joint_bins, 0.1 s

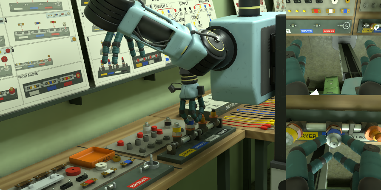R joints 53 49 -70 126 70 -98 160, 340 -145 105, -8 0 -100, 4 -100 0, 23, tips 18 -18 131, 19 21 131, -19 8 127, -19 -9 127. L joints 142 56 -110 118 -54 98 -30, 359 202 388, 0 0 -100, 0 -100 0, 112, tips 19 66 131, 19 -66 131, -19 -66 131, -19 66 131. Torso joints 736. Base. Camera -544 1279 597, 60 -77 -23, -79 -60 -5

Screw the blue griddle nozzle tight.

128 128 128 128 128 128 128 46 128 120 130 128 139 133 128 128 128 128 128 128 128 128 128 128 128 128 128 255 128 128 128 128 128 128 128 128 128 128 128 128 128 128 128 128
